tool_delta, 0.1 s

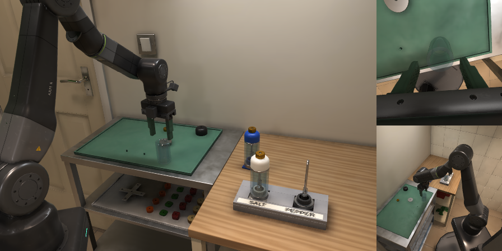R -126 486 976, 0 100 0, 83 0 -55, 65. Base. Camera 603, -3 43 90, 100 7 0

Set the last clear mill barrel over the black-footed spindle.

R500500503 B500500500
